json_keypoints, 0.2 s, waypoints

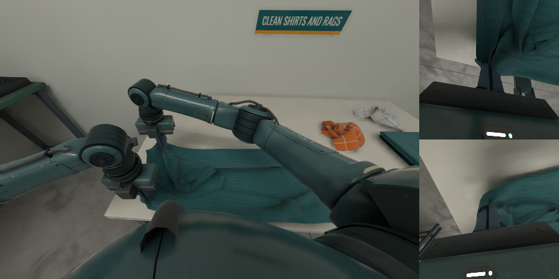R 496 62 882, -1 -2 -100, -24 -97 2, 2. L 312 112 881, -1 -3 -100, -26 -97 3, 5. Base. Head -14 46. Camera 108 -20 1276, 68 -17 -72, -25 -97 0
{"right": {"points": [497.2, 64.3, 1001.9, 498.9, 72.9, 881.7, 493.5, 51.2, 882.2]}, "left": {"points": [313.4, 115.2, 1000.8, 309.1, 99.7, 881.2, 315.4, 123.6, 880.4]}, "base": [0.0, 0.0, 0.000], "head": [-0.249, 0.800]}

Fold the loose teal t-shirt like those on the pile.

{"right": {"points": [493.6, 45.4, 1029.9, 494.3, 54.2, 909.8, 489.4, 34.8, 910.1]}, "left": {"points": [308.9, 96.6, 1028.8, 304.4, 84.6, 909.0, 309.5, 104.0, 908.6]}, "base": [-0.1, -0.1, 0.000]}
